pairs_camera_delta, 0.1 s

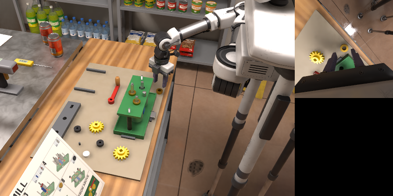R 60 -75 1346, -3 73 68, 73 48 -49, 44. Base. Camera 938, 3 -73 -68

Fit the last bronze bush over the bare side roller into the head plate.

position x=+0 y=+4 z=+3 rotation rx=+0.1 ry=-0.1 rz=-0.1 | base forward=+0 left=+0 turn_left=+0.0
